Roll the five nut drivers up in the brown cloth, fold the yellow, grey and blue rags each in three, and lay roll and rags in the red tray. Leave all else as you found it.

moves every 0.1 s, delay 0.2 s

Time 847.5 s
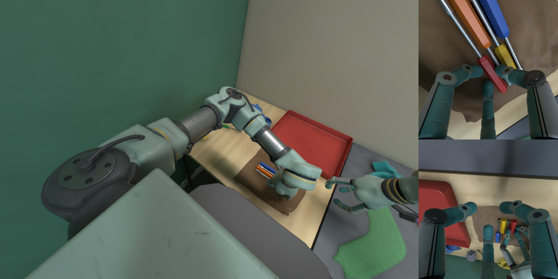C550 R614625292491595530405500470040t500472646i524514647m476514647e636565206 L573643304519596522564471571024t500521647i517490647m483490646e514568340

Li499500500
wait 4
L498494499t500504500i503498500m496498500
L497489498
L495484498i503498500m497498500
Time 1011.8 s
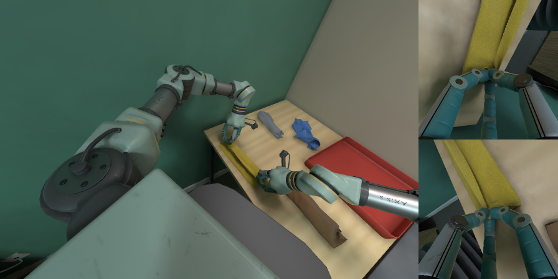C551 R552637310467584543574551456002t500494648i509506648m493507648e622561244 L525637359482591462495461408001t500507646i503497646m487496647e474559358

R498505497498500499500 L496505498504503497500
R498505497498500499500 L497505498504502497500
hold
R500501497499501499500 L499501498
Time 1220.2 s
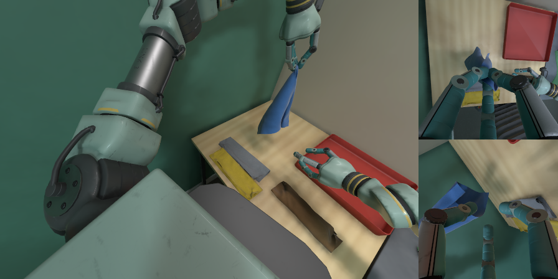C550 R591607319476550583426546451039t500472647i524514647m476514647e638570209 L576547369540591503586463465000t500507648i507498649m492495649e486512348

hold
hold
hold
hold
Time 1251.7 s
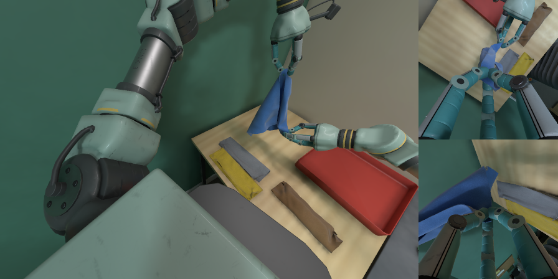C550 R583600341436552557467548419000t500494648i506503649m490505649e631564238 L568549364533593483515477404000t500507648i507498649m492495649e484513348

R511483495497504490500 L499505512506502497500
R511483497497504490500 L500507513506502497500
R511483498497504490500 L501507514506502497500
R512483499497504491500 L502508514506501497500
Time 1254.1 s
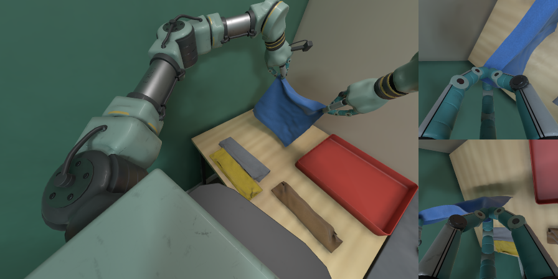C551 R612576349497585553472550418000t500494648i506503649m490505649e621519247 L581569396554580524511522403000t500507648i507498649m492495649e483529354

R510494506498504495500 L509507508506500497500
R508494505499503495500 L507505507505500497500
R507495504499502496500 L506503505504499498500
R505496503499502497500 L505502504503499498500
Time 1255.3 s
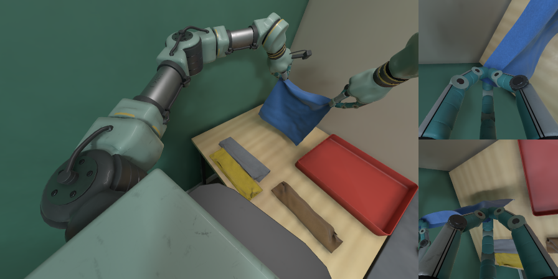C551 R619573354510587549472550418000t500494648i506503649m490505649e614516254 L587573402558574533514532406000t500507648i507498649m492495649e487535354

hold
L500498498
hold
hold
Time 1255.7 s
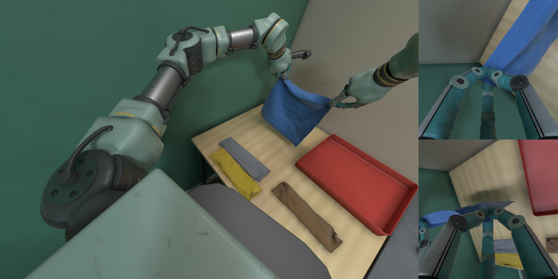C551 R619573354510587549472550418000t500494648i506503649m490505649e614516254 L587573402558574534514532406000t500507648i507498649m492495649e487535354

hold
hold
hold
hold
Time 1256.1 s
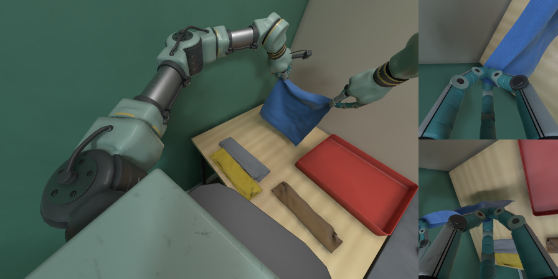C551 R619573354510587549472550418000t500494648i506503649m490505649e614516254 L587573402558574534514532406000t500507648i507498649m492495649e487535354

hold
hold
hold
hold
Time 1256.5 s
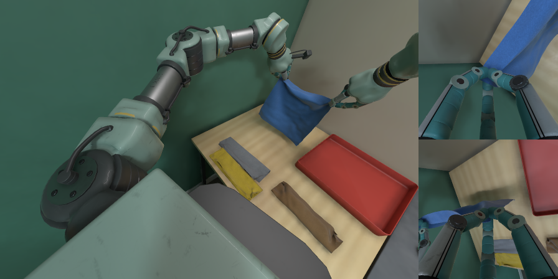C551 R619573354510587549472550418000t500494648i506503649m490505649e614516254 L587573402558574534514532406000t500507648i507498649m492495649e487535354

hold
hold
hold
hold
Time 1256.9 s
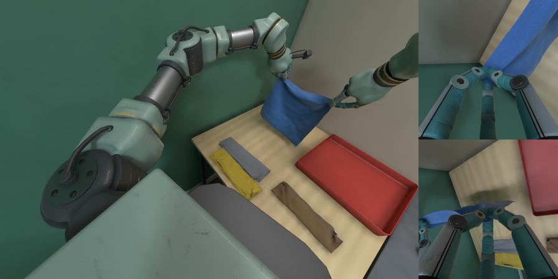C551 R619573354510587549472550418000t500494648i506503649m490505649e614516254 L587573402558574534514532406000t500507648i507498649m492495649e487535354

hold
hold
hold
hold
hold
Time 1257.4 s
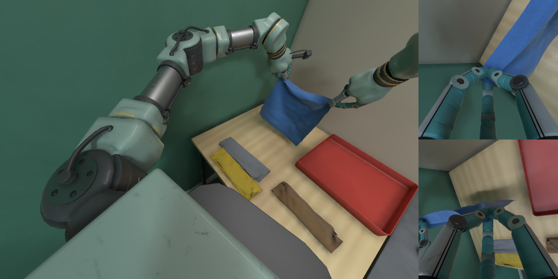C551 R619573354510587549472550418000t500494648i506503649m490505649e614516254 L587573402558574534514532406000t500507648i507498649m492495649e487535354

hold
hold
hold
hold
hold
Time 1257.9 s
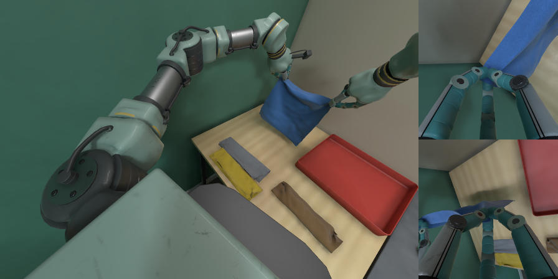C551 R619573354510587549472550418000t500494648i506503649m490505649e614516254 L587573402558574534514532406000t500507648i507498649m492495649e487535354

hold
hold
hold
hold
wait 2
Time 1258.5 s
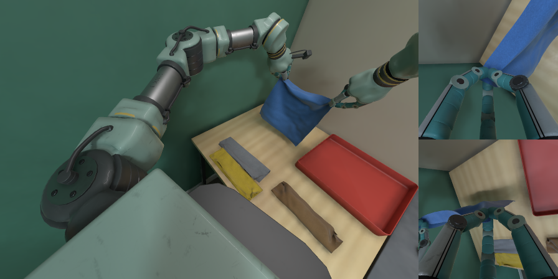C551 R619573354510587549472550418000t500494648i506502649m491505649e614516254 L587573402558574534514532406000t500507648i507498649m492495649e487535354

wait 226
R502499499 L502499498
R505500500501500499500 L505500499501500499500
R508502501502500499500 L508501500502500499500
R510502501503500499500 L510502501503499498500
R512502501503500499500 L511502501
R512502501503500498500 L512503501503499498500
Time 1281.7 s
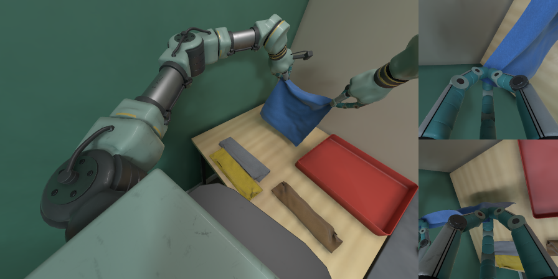C551 R621574355510586550472551419000t500494648i506502649m491505649e615517254 L589574403559573534514533407000t500507648i507498649m492495649e489535354

R512503502503500498500 L512502501
R511503502503500498500 L511503501503499499500
R511503502503501498500 L511502502503499499500
R511502501503501498500 L510502501503499498500
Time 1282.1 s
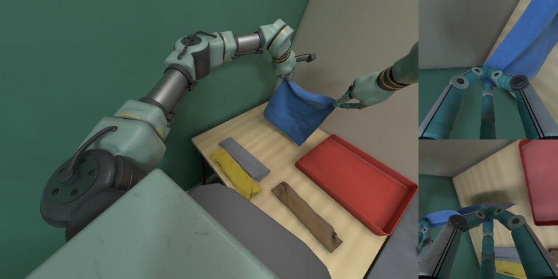C551 R625575356512584553473554420000t500494648i506502649m491505649e616519253 L593575404560571537515535408000t500507648i507498649m492495649e492537353

R509504499 L508503499502499499500
R505505498e500506503 L504505498
R499506496499500500500e498504504 L499506496500500502500
R495505494498500501500e498502504 L495505494498500503500
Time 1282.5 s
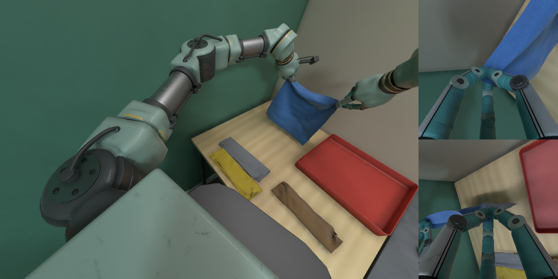C551 R629577357514582555473557422000t500494648i506502649m491505649e617521253 L597577405560569540517538409000t500507648i507498649m492495649e496538352

R492504493497500501500 L492504493498500504500
R491504493497500501500 L491503493498500504500
R491504493497500501500 L491504493498500504500
R491505494497499502500 L492504493497500504500
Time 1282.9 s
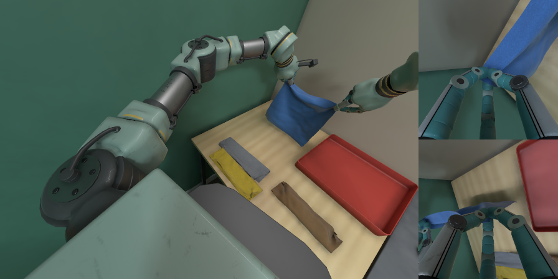C551 R628579355513584553473555421000t500494648i506502649m491505649e617521253 L595579403557572539516537408000t500507648i507498649m492495649e496538352

R492504494497499502500 L492504494497500503500
R492504494497500501500 L492504494498500503500
R492504493497500501500 L492504494498500503500
R491504493497500501500 L492503493498500504500
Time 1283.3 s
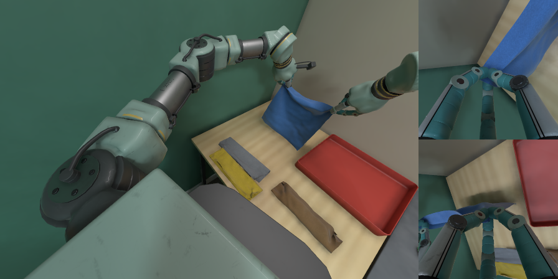C551 R625582354511586550473551419000t500494648i506502649m491505649e617521253 L593582402554576536514534407000t500507648i507498649m492495649e495538352

R491505493497499502500 L491504492497500504500
R490505492497500502500 L490505491497500505500
R488507491496499502500 L488507490496500506500
R486508489495499502500 L486507490496500506500
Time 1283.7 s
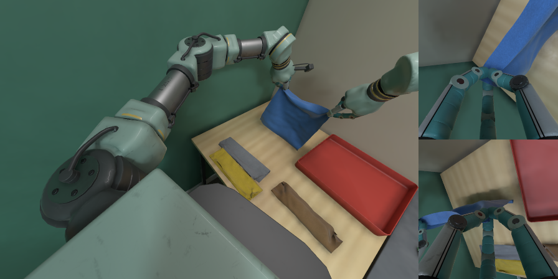C551 R622584352509588547472548417000t500494648i506502649m491505649e617521253 L590584400551579534513532406000t500507648i507498649m492495649e494537352

R485509489495499502500 L485508489496500507500
R484509489495499502500 L484509489495500507500
R484509489495499502500 L485509488495500507500
R484509488495499503500 L484509489495500507500
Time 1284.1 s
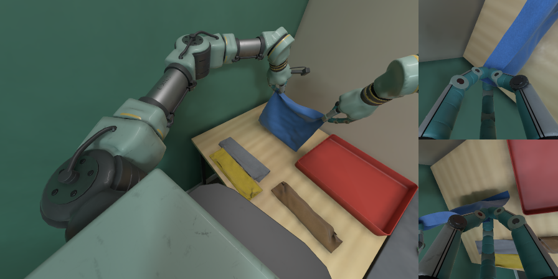C551 R617587348507591542472542414000t500494648i506502649m491505649e616521254 L585587396544585530510528405000t500507648i507498649m492495649e492536353

R484510488495499503500 L485509489496500508500
R484510489495499503500 L485509488495500508500
R484510489495499502500 L485509488495500507500
R484509489495499502500 L485509488495500507500
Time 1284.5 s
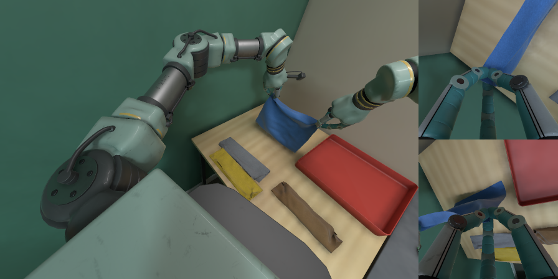C551 R612591345503593536471536411000t500494648i506502649m491505649e616521254 L579591393536590525508523403000t500507648i507498649m492495649e491535353

R484509488495499502500 L484510489495500507500
R484509489495499503500 L485509489495500508500
R485510488495499503500 L485509489495500507500
R485510489495499503500 L485509489496500508500
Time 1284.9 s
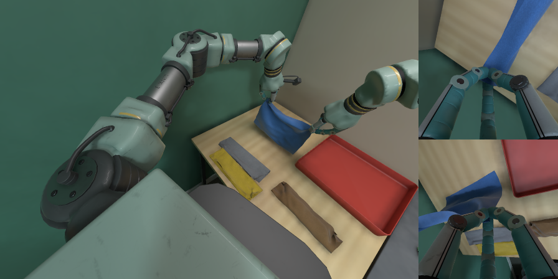C551 R606595341501595530472529409000t500494648i506502649m491505649e616521255 L574595389528594519506518402000t500507648i507498649m492495649e490535353

R485510488495499502500 L484510488496500507500
R484510489495499502500 L484510488495500508500
R483510488495499503500 L483510488494500508500
R482511487495498504500 L482511487494500509500
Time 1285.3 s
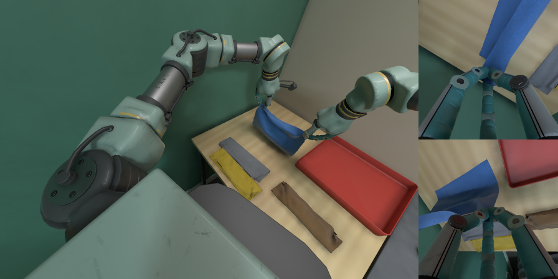C551 R601599337497597524472523407000t500494648i506503649m491505649e615522256 L568599385520597513505513401000t500507648i507498649m492495649e490535353

R481512486495498505500 L482511487494500510500
R481512486495498505500 L482512486494500510500
R481512486496499505500 L482511486493500510500
R481512486496499505500 L481512486493500510500
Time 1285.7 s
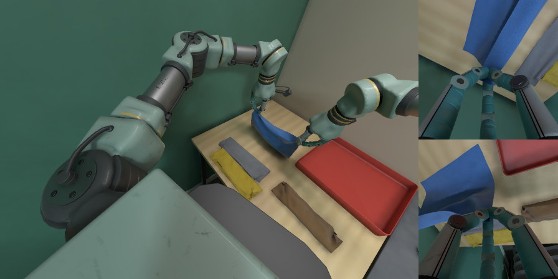C551 R594604333492598518473515405000t500494648i506503649m490505649e615524257 L562604381509599506504506400000t500507648i507498649m492495649e490535353

R481512486496499505500 L481512486493500511500
R481512486495498505500 L481512486493500511500
R481512486495498505500 L481512486493500510500
R481512486495498505500 L481512487494500510500
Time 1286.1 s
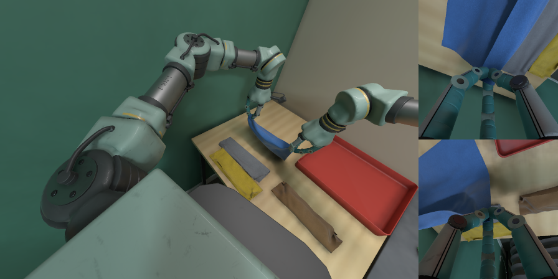C551 R587609328486598512474508404000t500494648i506503649m490505649e616527257 L555608376496600497504497400000t500507648i507498649m492495649e491536353

R482511487496499505500 L482511487494500510500
R483510488496499504500 L484510488495500509500
R486509489497499504500 L486508489495500507500
R488507491498499503500 L488507491496500506500
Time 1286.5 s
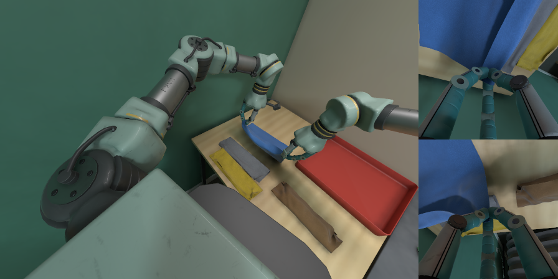C551 R580613324480598506475501403000t500494648i506503649m490505649e616530258 L548613371484598489504490401000t500507648i507498649m492495649e493537353

R491505493498500502500 L491505493497500505500
R493503494 L494503494498500504500
R496501496499500501500 L497501496
hold
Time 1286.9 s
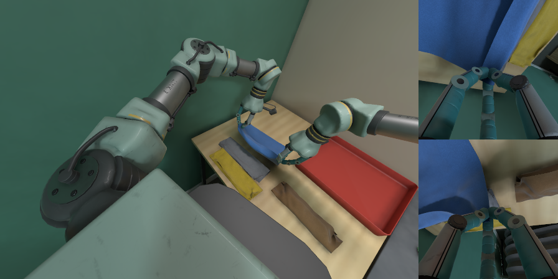C551 R576616321477597503476497403000t500494648i506503649m490505649e616532258 L544616369477596484505485401000t500507648i507498649m492495649e494539353

hold
hold
hold
hold
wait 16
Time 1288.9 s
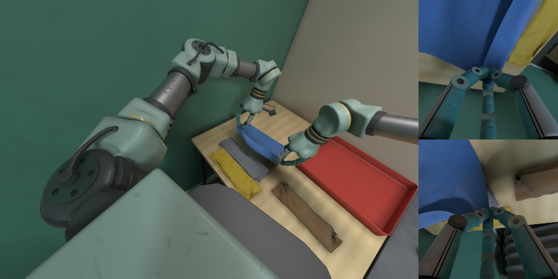C551 R576617320476597502476496403000t500494648i506503649m490505649e616533259 L544616368476596484506485401000t500507648i507498649m492495649e494539353

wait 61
R499500499500499500500 L498501499
R499501499 L496503499
R498502500499499501500 L494506499499500501500
R498503500499499501500 L492508500499499501500
R497503501499499502500 L492509500499499502500
R498504501499498501500 L492509501499499502500
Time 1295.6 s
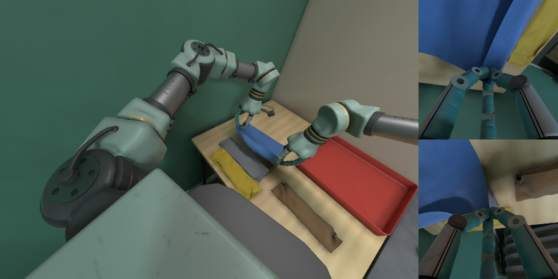C550 R575617321475597501477496403000t500494648i506503649m490505649e616534259 L542618369475595483506484401000t500507648i507498649m492495649e494540353

R498504501499498501500 L492509500
R498504501499498501500 L492510500499500501500
R498504501499499502500 L492510500499499501500
R497503501499499502500 L493509500499499501500
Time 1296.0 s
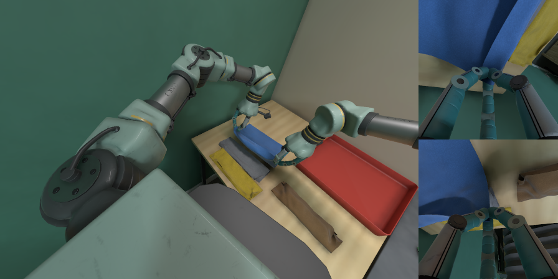C551 R575619321474597499480494402000t500494648i506503649m490505649e615536261 L539622369473595481507483402000t500507648i507498649m492495649e493542353

R497504502499498502500 L494508500499499501500
R498504502499498501500 L494508499499499501500
R498505502499498501500 L495508499
R499505503499498501500 L495508499499499500500
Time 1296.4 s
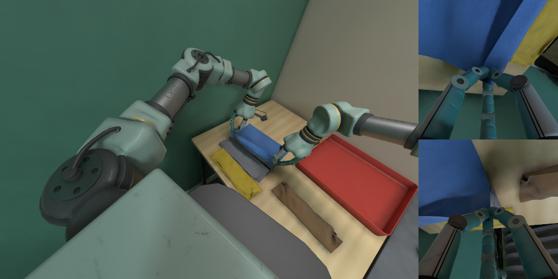C551 R574621322471596497482492402000t500494648i506503649m490505649e614538262 L537626370472594480508481402000t500507648i507498649m492495649e493545354

R500505504499498502500 L497507500
R502505506499498502500 L498507500499499499500
R506504507500498502500 L501505501
R509504508500498501500 L504503502500499498500
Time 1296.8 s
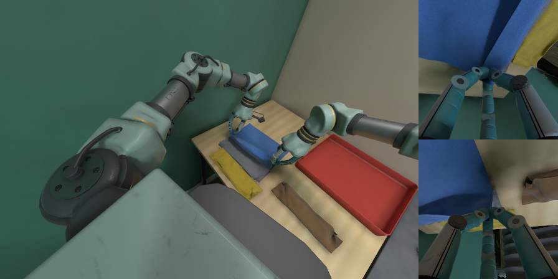C551 R573623324470595495484490402000t500494648i506503649m490505649e613541264 L536629370473594478509480402000t500507648i507498649m492495649e492547354

R511503508500498501500 L506501504500500497500
R511504508 L506501504500500497500
R510506507499498501500 L505502504500499497500
R510507507 L505503503501499497500
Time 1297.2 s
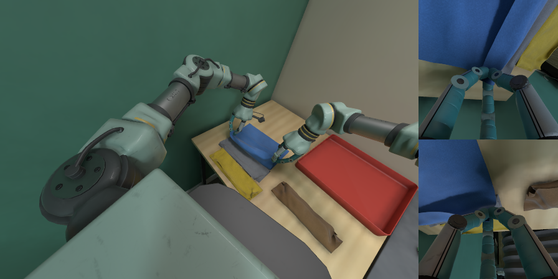C551 R576625328468595494487489401000t500494648i506503649m490505649e611544266 L537631372475594477509479403000t500507648i507498649m492495649e493549354

R509508507 L505504503501499496500
R509508507 L506503504501499496500
R509509507500500500500 L506503504501499497500
R509509506 L506503504501499497500
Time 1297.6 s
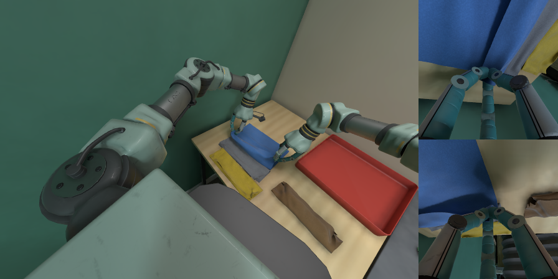C551 R580628331468594492488488401000t500494648i506503649m490505649e608547269 L539633373479595478510479403000t500507648i507498649m492495649e493551353

R508509505499500501500 L506504503501499497500
R507509503 L505504503
R505509503 L505505503501499498500
R504510502 L504505503501499498500
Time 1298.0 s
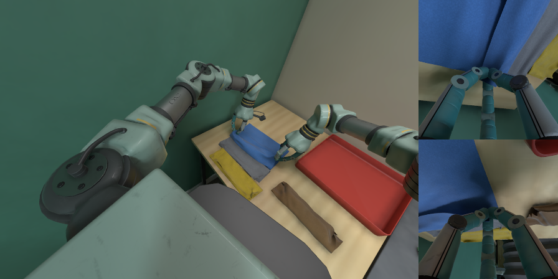C551 R583632334467594492489487402000t500494648i506503649m490505649e605552271 L542635376483596478510480403000t500507648i507498649m492495649e494553353

R505510502500500499500 L504505502501499498500
R504510502 L504504502501499498500
R503508501 L504503501501499498500
R503505500500500500500 L503502501
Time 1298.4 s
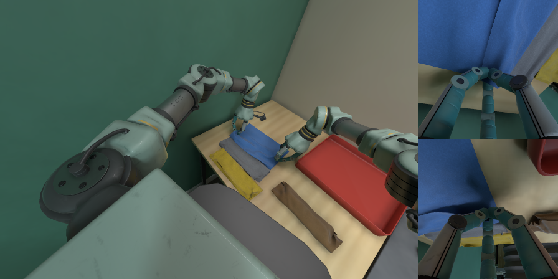C551 R585636335467594491489487402000t500494648i506503649m490505649e601556273 L544637377486597479511480403000t500507648i507498649m492495649e496555352

R501502499
hold
hold
hold
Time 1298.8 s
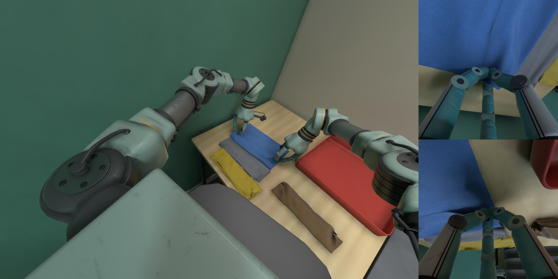C551 R586638336467594491489486402000t500494648i506503649m490505649e599559275 L545638378487597479512481403000t500507648i507498649m492495649e497557352

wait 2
R500498496
R500498495
hold
R500499497500500500500
hold
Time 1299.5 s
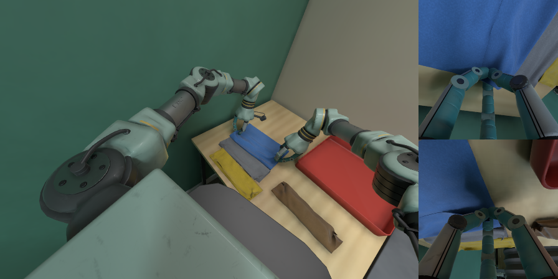C551 R586638336467594491489486402000t500494648i506503649m490505649e599559274 L545638378487597479512481403000t500507648i507498649m492495649e497557352

R499499497
hold
hold
hold
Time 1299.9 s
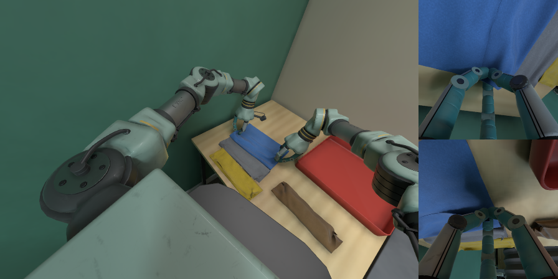C551 R586638336467594491489486402000t500494648i506503649m490505649e599559275 L545638378487597479512481403000t500507648i507498649m492495649e497557352

hold
hold
hold
hold
hold
hold
hold
hold
hold
hold
hold
hold
hold
hold
hold
hold
hold
hold
hold
hold
hold
hold
hold
hold
Rm520489488
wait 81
R500499498 L501499499
R501501499 L502500501
R501502499 L503501502
R502502499 L503501503
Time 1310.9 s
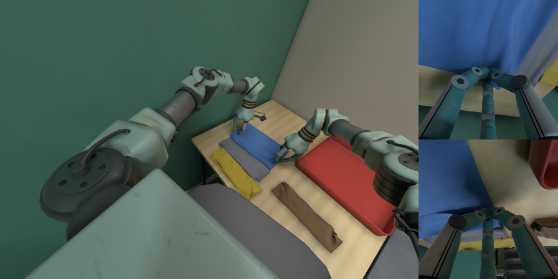C551 R586638336467594491489486402000t500494648i506503649m490505649e599559275 L545638378487597479512481403000t500507648i507498649m492495649e497557352

R501501499 L504501503
R501501499 L504500502
hold
hold
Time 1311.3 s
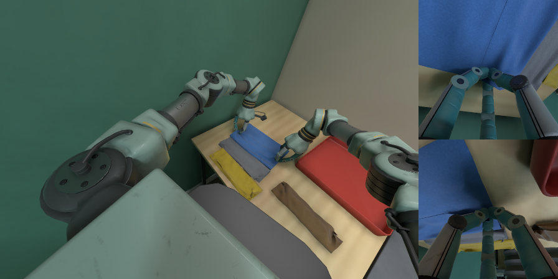C551 R587640337467594491489486402000t500494648i506503649m490505649e597561276 L546639380487597479512480403000t500507648i507498649m492495649e501559350

R499499496 L499498498
hold
hold
hold
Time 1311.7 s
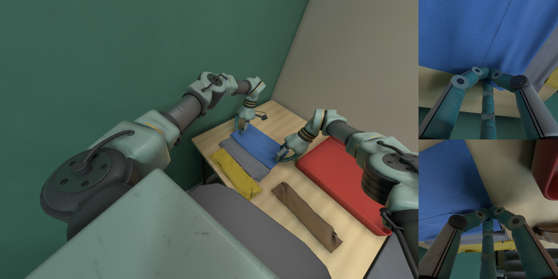C551 R587640337467594491489486402000t500494648i506503649m490505649e596562276 L547639381487597479511481403000t500507648i507498649m492495649e503560349

hold
hold
L498498496
hold
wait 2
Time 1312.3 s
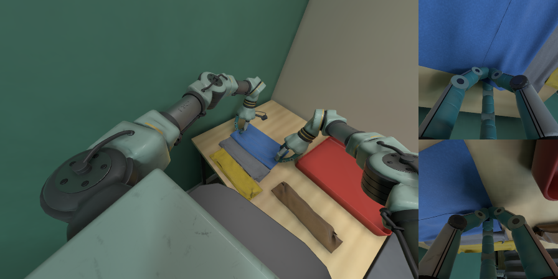C551 R587640337467594491489486402000t500494648i506503649m490505649e596562276 L547640381487597479511481403000t500507648i507498649m492495649e503560349

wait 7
Rt500510494i484492490m517491490 Lt500494496i490504494m510506494
Rt500500497i495498494m507496494 Lt500502498i498499497m502502496
Rt500489499i507505497m496503497 Lt500511499i507494498m493497497
Rt500486500i511507498m492506498 Lt500513499i511492498m491495498
Rt500485500i512508499m490507498 Lt500512500i512491499m490494499
Rt500493500i508505501m493504500 Lt500506500i507495500m494496500
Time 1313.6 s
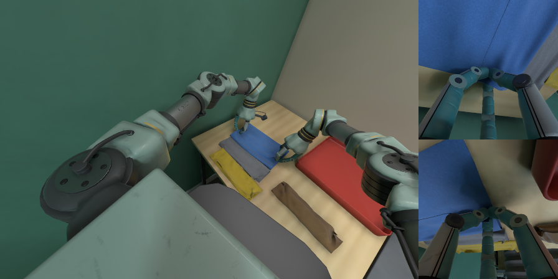C551 R587640337467594491489486402002t500492646i507503647m490504647e596562276 L547639381487597479512481403003t500510647i508497647m491495647e503559349

Lt500502500i503498500
Rt500501500
hold
hold
hold
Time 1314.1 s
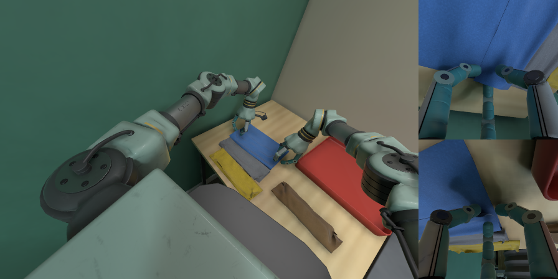C551 R587640337467594491489486402026t500479646i518510647m482510646e596562276 L547640381487597479512481403026t500521647i518490646m482489646e503559349

Rm501500500
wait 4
R502498497501500495500 L497498500503499499500
R503498498503500490500 L496497502505498497500
R505498498504500487500 L495496504507497496500
R504498499505500487500 L496496504507497496500
R507498499505502487500 L496497504509497496500
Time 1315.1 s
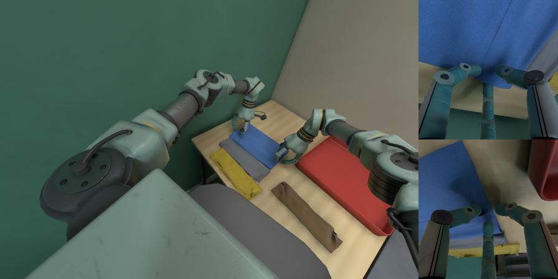C551 R588640337474596492488489401025t500479646i518510647m483510646e597560275 L546639382489598483513484402026t500521647i518490646m482489646e500558351

R509497500505504487500 L497497504510496496500
R510498500505505487500 L497497504511495496500
R510497501506505488500 L498497505512495497500
R510498501506506488500 L498497505512494497500
